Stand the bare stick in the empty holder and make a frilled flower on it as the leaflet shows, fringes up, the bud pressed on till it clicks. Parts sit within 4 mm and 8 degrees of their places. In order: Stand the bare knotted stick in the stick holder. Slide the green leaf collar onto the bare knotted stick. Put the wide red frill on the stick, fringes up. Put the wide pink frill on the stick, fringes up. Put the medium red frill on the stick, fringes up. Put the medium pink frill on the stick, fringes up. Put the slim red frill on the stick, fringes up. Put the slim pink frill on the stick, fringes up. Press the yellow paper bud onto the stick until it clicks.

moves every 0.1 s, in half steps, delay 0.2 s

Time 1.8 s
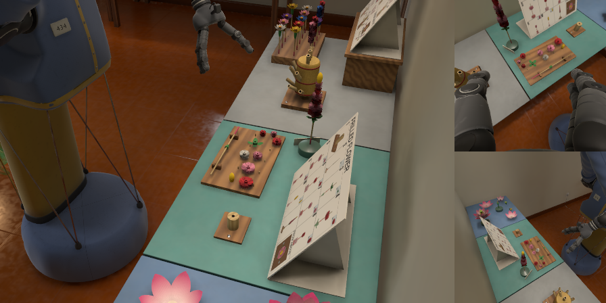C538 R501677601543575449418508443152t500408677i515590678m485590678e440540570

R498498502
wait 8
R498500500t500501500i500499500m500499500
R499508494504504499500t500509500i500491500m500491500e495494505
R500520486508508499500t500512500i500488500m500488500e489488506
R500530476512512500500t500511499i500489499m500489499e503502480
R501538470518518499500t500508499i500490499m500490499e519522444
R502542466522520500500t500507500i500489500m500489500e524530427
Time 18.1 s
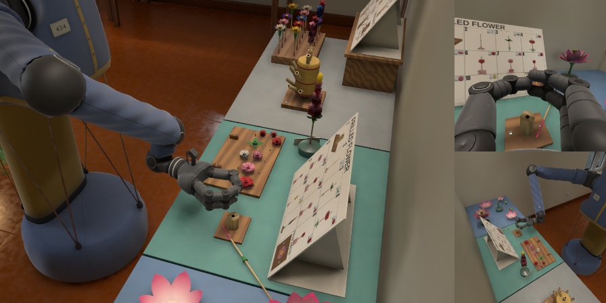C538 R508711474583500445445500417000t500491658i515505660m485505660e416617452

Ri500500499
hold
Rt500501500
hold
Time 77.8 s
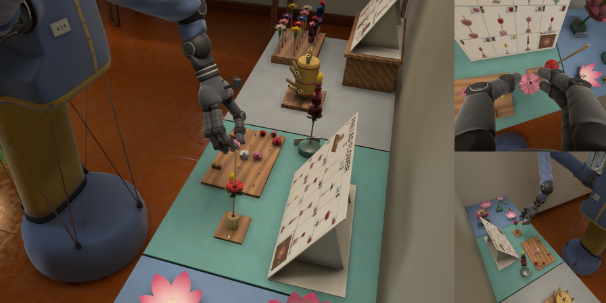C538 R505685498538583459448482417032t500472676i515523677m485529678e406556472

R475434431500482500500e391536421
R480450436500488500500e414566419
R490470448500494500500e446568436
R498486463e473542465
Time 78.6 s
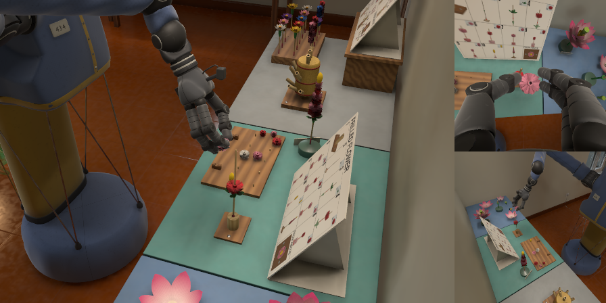C538 R498666474545583467465483408032t500472676i515523677m485529678e372565448

hold
hold
hold
hold
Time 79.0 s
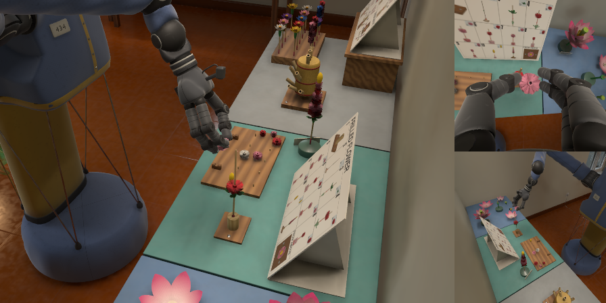C538 R498665474545583467464483408032t500472676i515523677m485529678e372566448

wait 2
R502496502
R508496503
R509496506
R509498506
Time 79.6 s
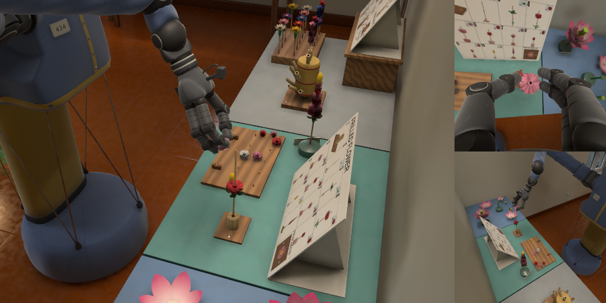C538 R499665474545583467464483408032t500472676i515523677m485529678e372565448

R510498504
R510498504
R508498503
R507498505
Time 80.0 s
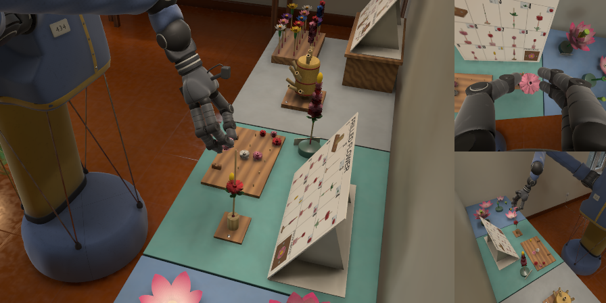C538 R501665474545583467464483408032t500472676i515523677m485529678e374565449

R509496506
R510496504
R510496504
R508498503
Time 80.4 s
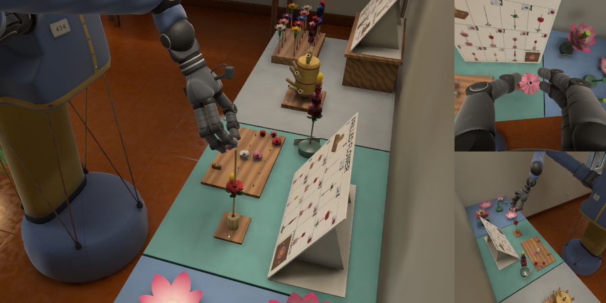C538 R503665475545583467464483408032t500472676i515523677m485529678e376565449

R508498503
R510498504
R509498506
R507498505
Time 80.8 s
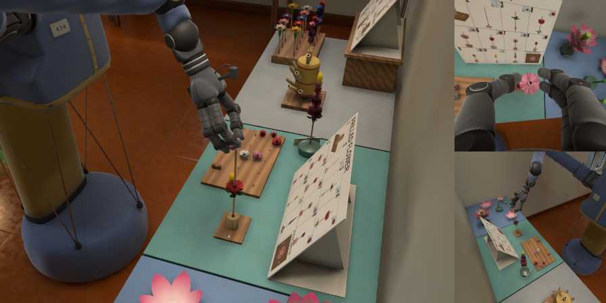C538 R505666475545583467464483408032t500472676i515523677m485529678e378565450

R508500503
R506502503
R503504505
R499504504
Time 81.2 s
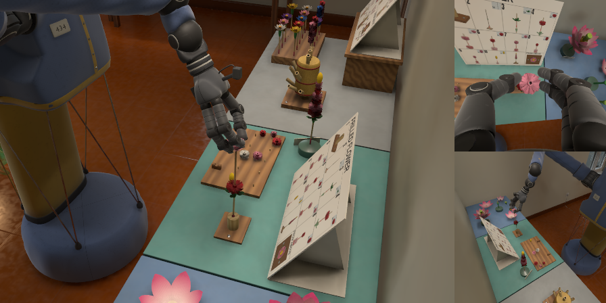C538 R507666475545583467464483408032t500472676i515523677m485529678e380566451

R500506502
R500506502
R499506504
R499504504
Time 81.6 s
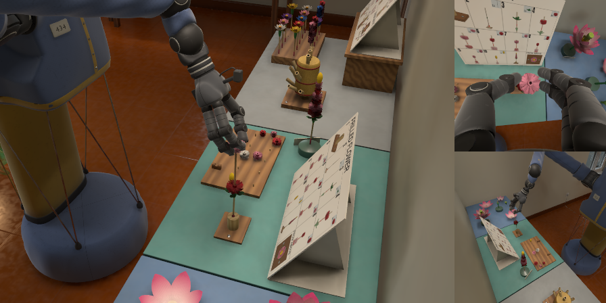C538 R508668475545583467464483408032t500472676i515523677m485529678e381566451

hold
hold
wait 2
R497516504
R497538504e509518493
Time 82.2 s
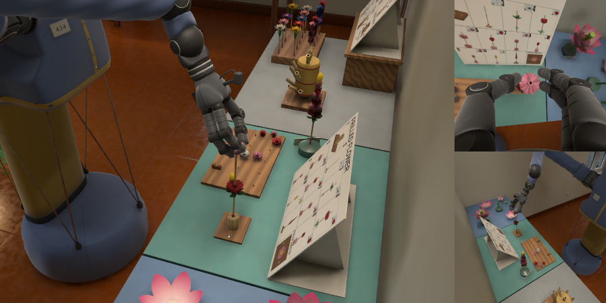C538 R508669475545583467464483408032t500472676i515523677m485529678e381567450

R498562502e516530490
R497576504e521544485
R497582506e519572473
R495572503e515576472
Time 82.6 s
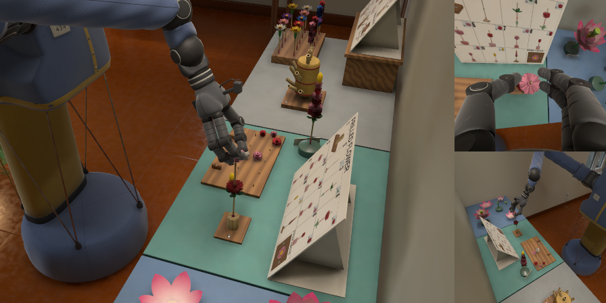C538 R508677475545583467464482408032t500472676i515523677m485529678e383570450

R495554503
R497530504t500503499m500494498
R499514504t500501500m500498500
Rt500499500i500501500m500501500
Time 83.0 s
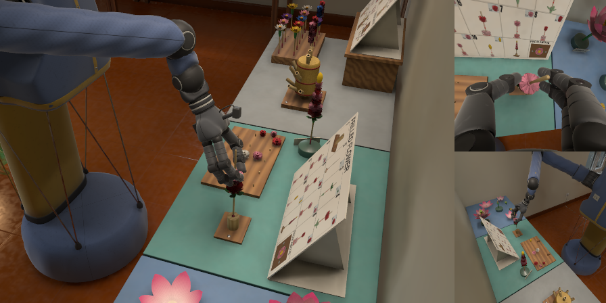C538 R507693475545583467464483408032t500472676i515523677m485529678e387582446

Rt500498500i500502500m500502500
Rt500497500i500504500m500503500
Rt500496500i500505500m500504500
R497496504t500495500i500508501m500504500
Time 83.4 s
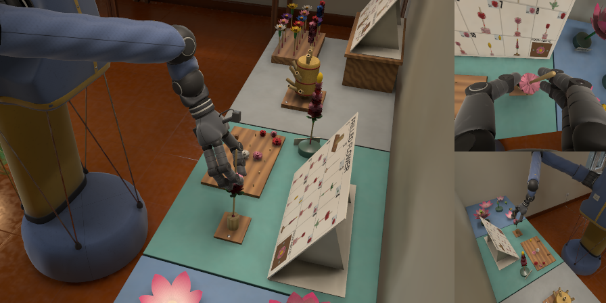C538 R508696475545583467464483408034t500470676i515524677m485530679e388584445

Rt500496500i500508501
hold
hold
Rt500499500
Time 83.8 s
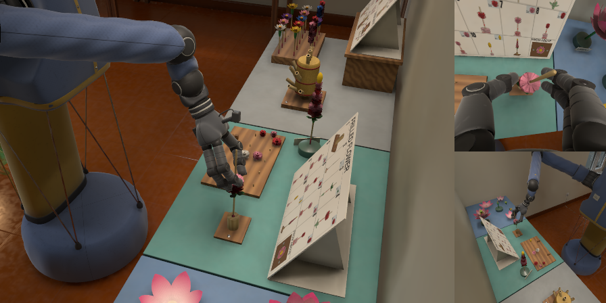C538 R507695475545583467464483408045t500465676i515531677m485534679e388584445

hold
hold
R489486506
R477476514
R462474532
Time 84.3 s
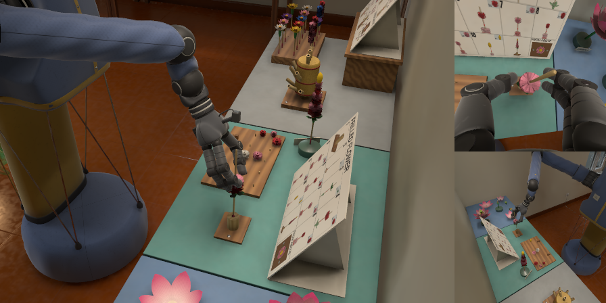C538 R507695475545583467464483408048t500464676i515534678m485535679e388583445

R454484555498502500500
R469506580498508502500e555478535
R494526598497514504500t500504500i500496500m500495499e601478561
R519534605497514504500m500494499e623488577
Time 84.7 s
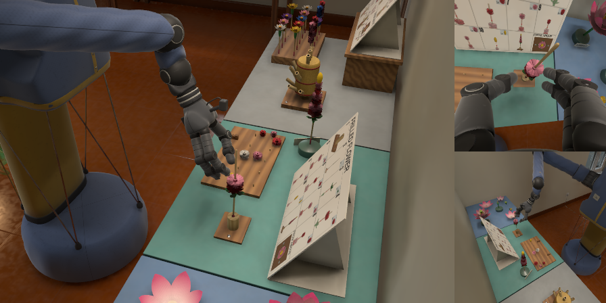C538 R499692484545582466463482409049t500464676i515534678m485535679e386581446

R534534601497514504500t500504500i500496500e624498583
R543530596499512504500t500504500i500496500m500495500e617504586
R547528595500510502500t500504500i500496500e609512587
R551526594498508500500t500506498i500496499m500496499e601516588
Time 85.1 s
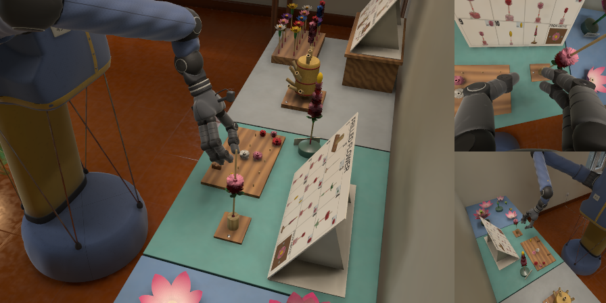C538 R504699505540583460454480413040t500468676i515530678m485530678e410576462

R553526594498508500500t500502500i500498500m500499500e596522591
R555524594500508500500t500507499i500495499m500495499e588526592
R556524592500508500500t500499501i500500501m500500501e582528595
R556524588498508500500t500505499i500496499m500496499
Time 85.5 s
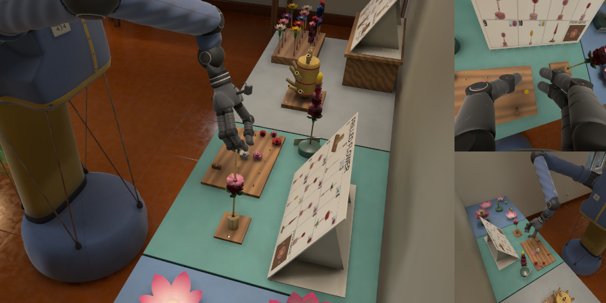C538 R516706524536583457449479417032t500473676i515527677m485526677e433579482

R558524591498508500500t500497501i500502501m500502501
R556526590498510500500
R556528590498510498500
R554532588498510498500
